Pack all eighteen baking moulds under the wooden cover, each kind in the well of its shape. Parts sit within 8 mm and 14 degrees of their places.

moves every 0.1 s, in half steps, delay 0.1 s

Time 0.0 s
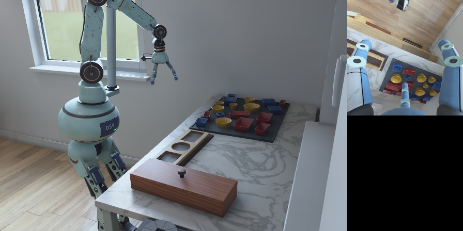C521 R478605668499600500553500585142t500418647i571541647m429541647e409493649

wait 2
B500503500
B501506501
B501509501
B501511501
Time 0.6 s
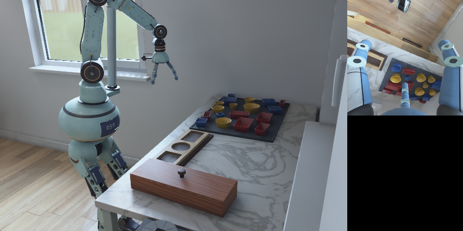C521 R479605669499600500553500585142t500418647i571541647m429541647e409493650

B501514502
B502517502
B502519502
B502522503
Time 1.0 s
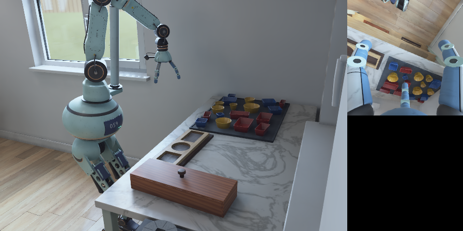C521 R483605675499600500553500585142t500418647i571541647m429541647e413493655

B502524503
B502526503
B503528503
B503530504
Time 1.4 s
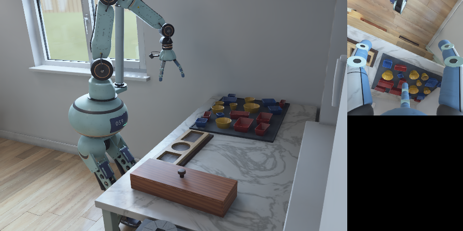C521 R489605684499600500552500586142t500418647i571541647m429541647e419493663

B503532504
B503533504
B503535504
B503536504
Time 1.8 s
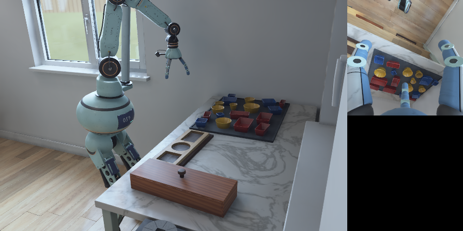C521 R498605697499600500551500586142t500418647i571541647m429541647e427493674

B504537504
B504538505
B504539505
B503539505
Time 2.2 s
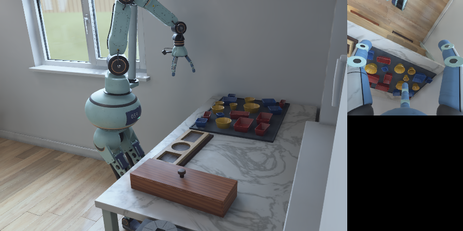C521 R507605711499600500550500587142t500418647i571541647m429541647e437493688

B503539505
B504540505
B504540504
B504540505
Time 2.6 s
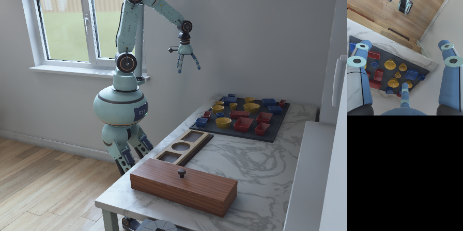C521 R517605727499600500548500588142t500418647i571541647m429541647e447493702

B503539505
B503539505
B504538504
B504537504
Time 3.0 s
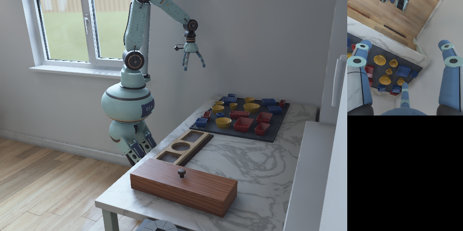C521 R526605742499600500547500588142t500418647i571541647m429541647e456493716

B503535504
B503533504
B503532504
B503530504
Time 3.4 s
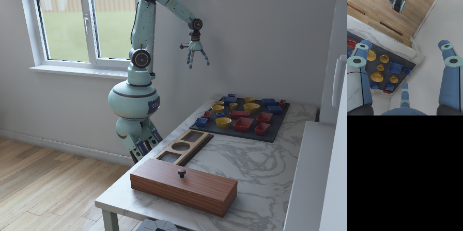C521 R534605756499600500546500589142t500418647i571541647m429541647e465493730

B503528504
B502526503
B502524503
B502522502
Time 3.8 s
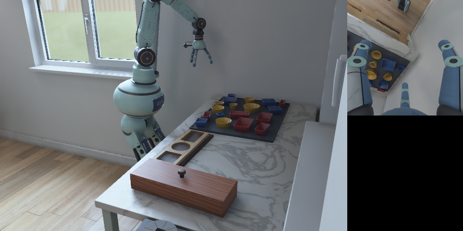C521 R540605767499600500545500589142t500418647i571541647m429541647e472493740

B502519502
B502517502
B501515502
B501512501
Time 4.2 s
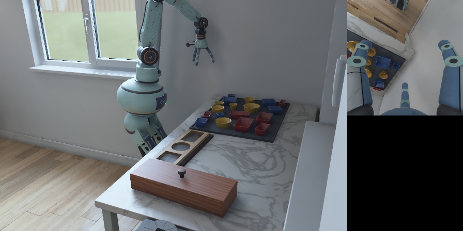C521 R544605774499600500544500590142t500418647i571541647m429541647e476493748

B501509501
B501505501
B500503501
hold
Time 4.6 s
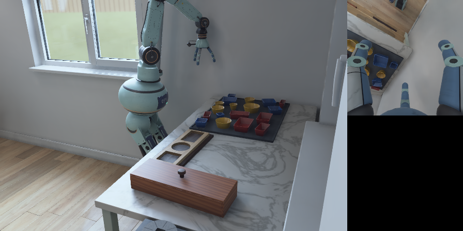C521 R546605777499600500544500590142t500418647i571541647m429541647e479493751

hold
hold
hold
R505506492500504500500t500512500i490494500m510494500
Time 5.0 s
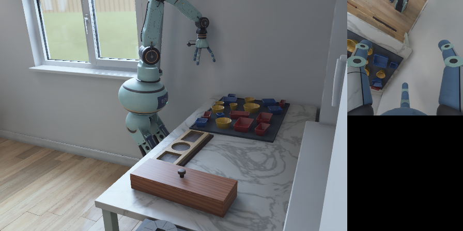C521 R546605778499600500544500590142t500418647i571541647m429541647e479493751

R512514481500510500500
R524524461500520500500t500510499i491495499m509495499
R538534446500528500500t500506499i491495499m509495499
R546544432500534500500t500506500i490495500m510495500
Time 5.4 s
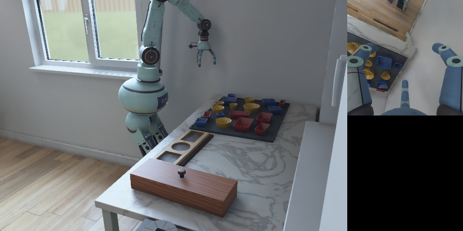C521 R550609771499600500554500584121t500431647i559534647m441534647e481494752

R551550424499538498500t500506500i490494500m510494500
R553552422497540499500t500506500i489494500m511494500
R553550422497540499500t500507500i490494500m510494500
R553550422499540498500t500508500i490494500m510494500
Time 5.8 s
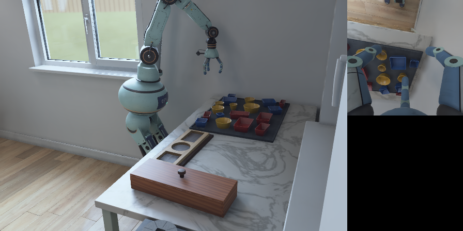C521 R560620755499600501575501566096t500439646i546527647m454527647e494498750

R553552417499540498500t500509500i490494500m510494500
R554552419497540499500t500509500i490494500m510494500
R554552421497540499500t500509500i496497500m504497500
R554552421499540498500t500511500i496498500m504498500
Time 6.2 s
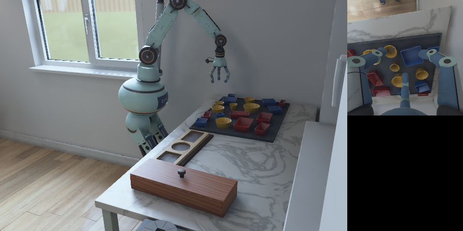C521 R571631737499600501591501541071t500450647i535520647m465520647e508505744

R553552422499540496500t500512500
R553554422499540496500t500507499i488493497m512493497
R550556427499538498500t500503500i499499500m501499500
R542560438497532499500t500509498i490494497m510494497
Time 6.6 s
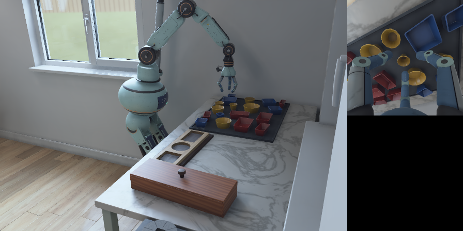C521 R582643720500600501599500512052t500462646i528516645m472516645e520516736

R532560452497524499500t500501500i504503501m496503501
R520548472499514498500t500499501
R509532488499506498500
R503516497
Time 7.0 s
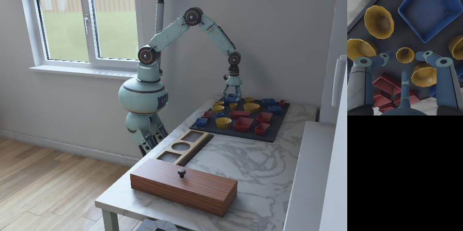C521 R588654711500600501600500496054t500464646i530518646m470518646e529528730

hold
Ri501500500m499500500
hold
hold
R499510503501504502500
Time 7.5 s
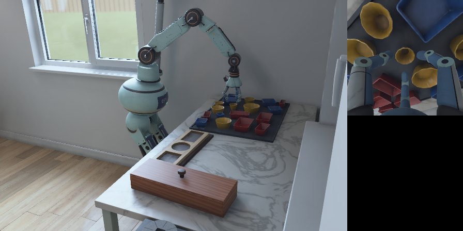C521 R588655711500600500600500496057t500463647i532518646m468518646e530529729

R499520503501508502500
R498526501
R500524500
R500516500
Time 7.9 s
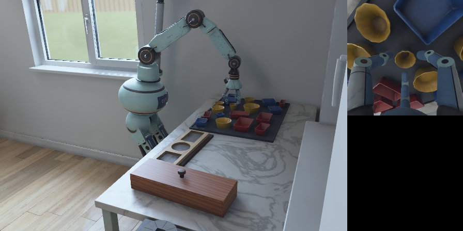C521 R587660711499600500600501493058t500463647i532518646m468518646e532531729

hold
hold
hold
R500502500500502500500t500512500i490494500m510494500
R499504498t500513500
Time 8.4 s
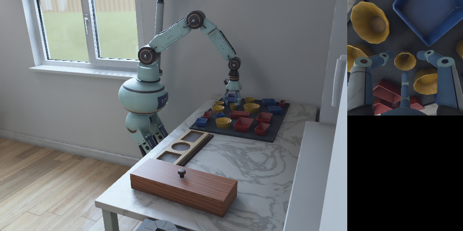C521 R588661711499600500600501492057t500464647i532518646m468518646e532532729

Rt500512499i490494500m510494500
Rt500503499i497498499m503498499
R500502500t500507497i491495496m508495496
Rt500511495i486492493m514492493
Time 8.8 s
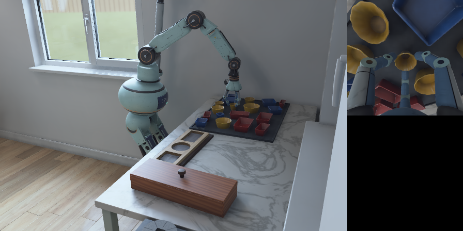C521 R587661711499600500600501492045t500471648i527516647m473516647e532532728

Rt500512495i485492494
hold
R500492500m514492495
R498480501
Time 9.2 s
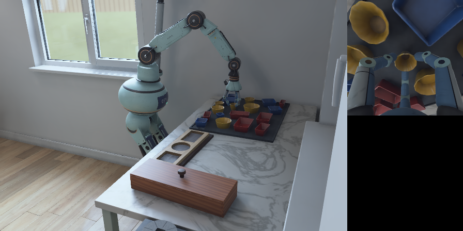C521 R587661711499600500600501492044t500472646i527516646m474515646e533533728

R489464506500494500500
R475450513500486500500
R457444522500476500500
R440448528500466500500
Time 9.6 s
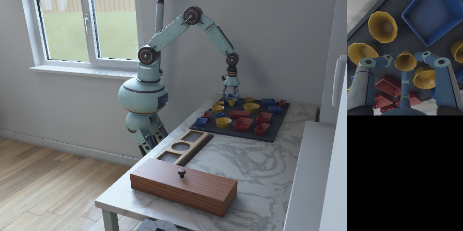C521 R584653713500600500600500499044t500472646i527516646m474516646e528526730

R435460532500462500500
R437472531501464502500
R449496525499472503500
R466514517499480503500
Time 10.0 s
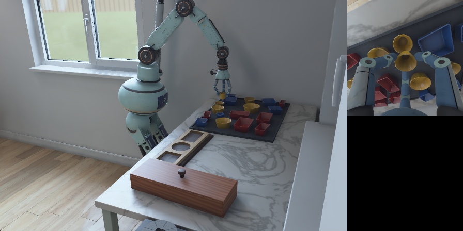C521 R570645720500600500597500525044t500472646i527516646m474516646e518514734

R482522509501490502500
R495520504
R498514501
hold
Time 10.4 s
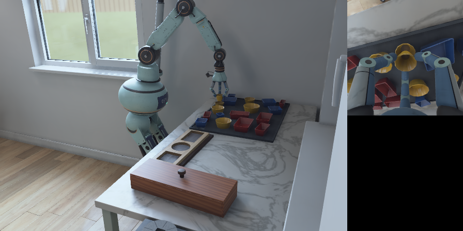C521 R567649722499600500595501532044t500472646i527516646m474516646e518514735

hold
hold
R502514499497500499500
R504530499495502498500
R503538501496502499500
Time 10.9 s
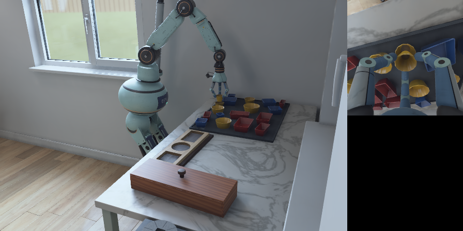C521 R567651722500600499595501532044t500472646i527516646m474516646e519515735

R501536502
R500522500t500510496i485492494m515493494
hold
hold
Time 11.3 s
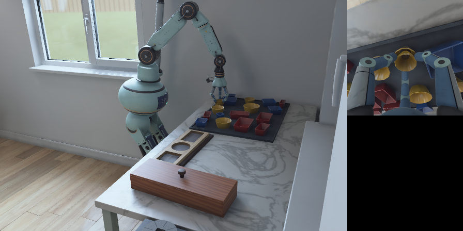C521 R567658722500600497595501531044t500472646i527516646m474516646e523519734

hold
R500498500t500505499i492496498m507496498
Rt500500501i499500500m500500501
R500500500502498499500t500498500i502501500m498501500
R500502500506496498500t500496500i503502500m497502500
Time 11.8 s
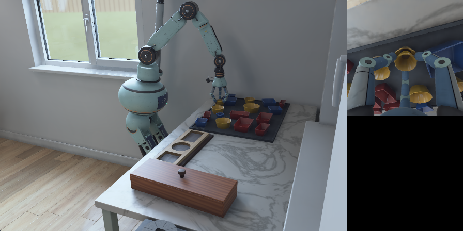C521 R567657722500600497595501531046t500470647i528516647m472516647e523519734

R499508498504496501500t500489499i508505499m492505499
R499514498i508504500
R500516500i505502500m495502500
R500514500t500498500
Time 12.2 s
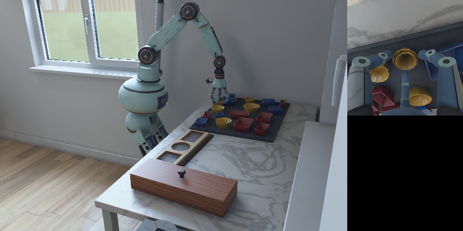C521 R567660722500600500594500533064t500460646i535520647m465521646e524520733

hold
R500502500
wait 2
R500502500500502500500t500511500i490494500m510494500
R500504500
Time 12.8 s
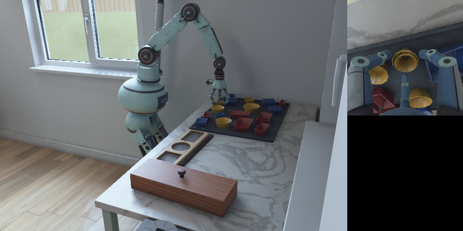C521 R567661722500600500594500533066t500459646i536520647m464520647e525522733

R500504500502502499500t500511500i490494500m510494500
Rt500502499i496498498m504498498
Rt500506497i491495496m509495496
Rt500510496i486492494m514492494
